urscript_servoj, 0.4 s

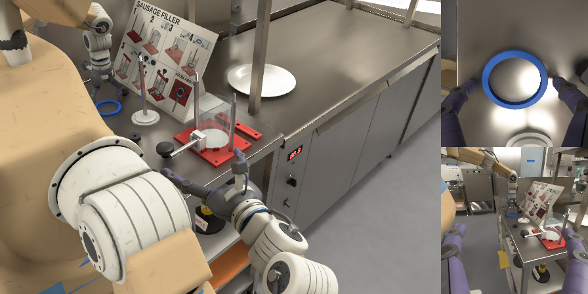R joints -4 48 -6 140 -44 14 146, 260 -91 278, 18 98 -7, 98 -18 -3, 126, tips 0 -74 146, 0 74 147. L joints 84 58 -120 56 -58 16 -66, 365 582 15, 0 0 -100, 93 36 0, 104, tips 0 60 146, 0 -60 146. Torso joints 632. Base. Camera -97 -548 778, 51 59 -62, 78 -63 4
servoj([-0.0737, 0.8332, -0.1057, 2.4350, -0.7752, 0.2514, 2.5400]) # right
rq_move(0) # right
set_thumb([0.000, -0.074, 0.146]) # right
set_index([0.000, 0.074, 0.147]) # right
servoj([1.4665, 1.0158, -2.0983, 0.9778, -1.0114, 0.2762, -1.1472]) # left
rq_move(45) # left
set_thumb([0.000, 0.060, 0.146]) # left
set_index([0.000, -0.060, 0.146]) # left
set_torso([0.632])
set_base([0.000, 0.000, 0.0000])

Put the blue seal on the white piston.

servoj([-0.0707, 0.8325, -0.1068, 2.4343, -0.7760, 0.2510, 2.5418]) # right
servoj([1.4575, 1.0193, -2.0942, 0.9862, -0.9973, 0.2666, -1.1400]) # left
rq_move(94) # left
set_thumb([0.000, 0.045, 0.146]) # left
set_index([0.000, -0.048, 0.146]) # left
